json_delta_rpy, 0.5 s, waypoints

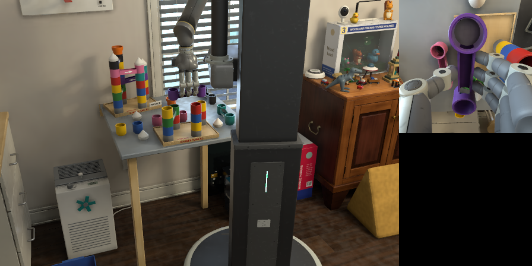R 430 268 906, 0 0 -100, -97 -23 0, 23, tips 0 -24 176, 30 22 178, 0 23 178, -30 23 178. Base. Camera -1356 247 1526, 91 -2 -42, -2 -100 -1

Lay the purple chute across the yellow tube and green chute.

{"arm": {"position": {"x": -4.6, "y": -3.5, "z": -8.7}, "rotation": {"roll": 0.2, "pitch": 0.2, "yaw": 5.4}, "grip": 0.05, "thumb": {"thumb_x": 0.0, "thumb_y": 4.4, "thumb_z": -1.3}, "index": {"index_x": 0.0, "index_y": -2.2, "index_z": -0.8}, "middle": {"middle_x": 0.0, "middle_y": -3.1, "middle_z": -1.0}, "ring": {"ring_x": 0.0, "ring_y": -1.4, "ring_z": -0.3}}}
